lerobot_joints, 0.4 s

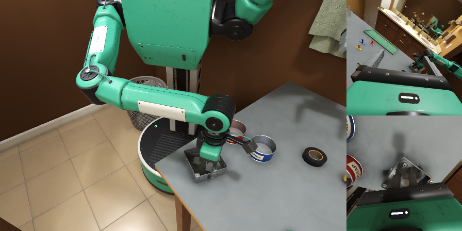R joints 75 -17 -85 69 -107 93 1, 489 256 818, 1 0 -100, 100 -10 1, 21. L joints 154 23 91 127 83 110 -137, 298 568 1104, 94 -29 -20, -22 -92 34, 110. Torso joints 546. Camera 851 274 1352, -69 -25 -68, -31 95 -4
{"right_j1.pos": 75.3, "right_j2.pos": -17.0, "right_j3.pos": -85.2, "right_j4.pos": 69.5, "right_j5.pos": -107.2, "right_j6.pos": 93.0, "right_j7.pos": 0.8, "right_grip.pos": 19, "left_j1.pos": 153.6, "left_j2.pos": 23.0, "left_j3.pos": 91.5, "left_j4.pos": 127.1, "left_j5.pos": 82.8, "left_j6.pos": 109.7, "left_j7.pos": -137.0, "left_grip.pos": 100, "t1.pos": 546.1}

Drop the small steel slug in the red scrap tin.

{"right_j1.pos": 78.1, "right_j2.pos": -17.0, "right_j3.pos": -83.0, "right_j4.pos": 70.7, "right_j5.pos": -105.0, "right_j6.pos": 95.6, "right_j7.pos": 1.6, "right_grip.pos": 16, "left_j1.pos": 153.6, "left_j2.pos": 23.0, "left_j3.pos": 91.5, "left_j4.pos": 127.1, "left_j5.pos": 82.8, "left_j6.pos": 109.7, "left_j7.pos": -137.0, "left_grip.pos": 100, "t1.pos": 546.1}
